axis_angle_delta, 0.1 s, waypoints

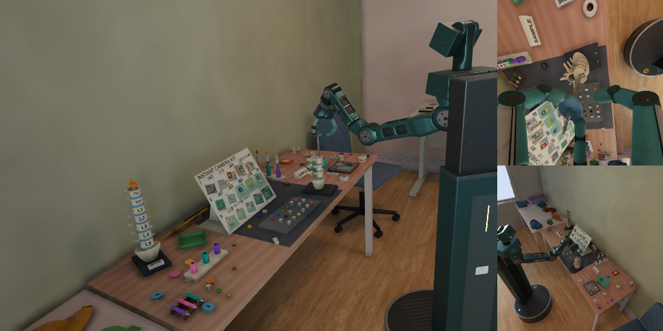R 532 393 309, 2 16 -99, -99 -15 -5, 49, tips 0 -34 139, 27 16 140, -29 17 138. Base. Camera -1278 818 841, 94 -2 -33, -7 -99 -12

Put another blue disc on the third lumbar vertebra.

position: 0.0 0.0 -2.5; rotation: 0.94 -0.33 -0.04 12.5; gripper: 3.4; thumb: 0.0 0.3 -0.2; index: 0.0 0.0 0.0; middle: 0.6 -0.4 -0.3
base: 0.0 0.0 0.0
